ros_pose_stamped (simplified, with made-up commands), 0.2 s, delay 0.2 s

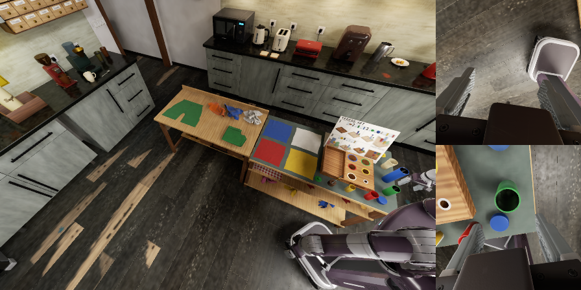R 151 -485 186, 0 0 -100, -82 -57 0, 76. L 260 485 336, 0 0 -100, 0 -100 0, 94. Base. Camera 392 813 1286, 51 -25 -82, -47 -88 -3
right_pose: {position: {x: 0.1507, y: -0.4851, z: 0.1857}, orientation: {x: 0.887, y: -0.462, z: 0.002, w: 0.000}}
right_gripper: {position: 0.0760}
left_pose: {position: {x: 0.2604, y: 0.4850, z: 0.3365}, orientation: {x: 1.000, y: 0.000, z: -0.001, w: 0.000}}
left_gripper: {position: 0.0940}
base: {forward: 0.0000, left: 0.0000, turn_left: 0.000}

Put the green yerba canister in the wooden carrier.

right_pose: {position: {x: 0.1559, y: -0.4934, z: 0.1301}, orientation: {x: 0.887, y: -0.462, z: 0.002, w: 0.000}}
left_pose: {position: {x: 0.2606, y: 0.4848, z: 0.3365}, orientation: {x: 1.000, y: 0.000, z: -0.001, w: 0.001}}
